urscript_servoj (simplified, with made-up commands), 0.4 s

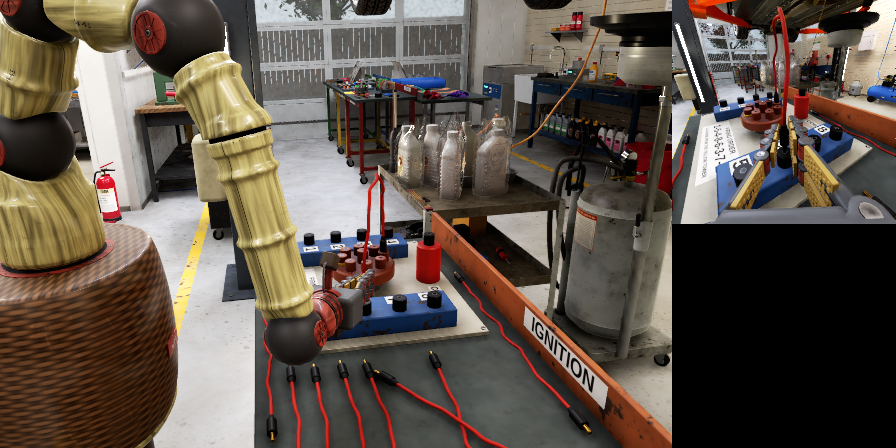R joints 27 27 66 74 86 81 12, 554 41 120, 41 89 -18, 91 -42 2, 14. Torso joints 336. Base. Camera 479 -814 548, 3 94 -34, 100 -5 -4
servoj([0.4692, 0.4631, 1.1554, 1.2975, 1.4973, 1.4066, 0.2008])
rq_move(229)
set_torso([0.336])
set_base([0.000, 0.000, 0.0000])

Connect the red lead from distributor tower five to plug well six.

servoj([0.4688, 0.4856, 1.1556, 1.2818, 1.4984, 1.4047, 0.1942])
rq_move(255)
set_base([0.000, 0.000, 0.0001])
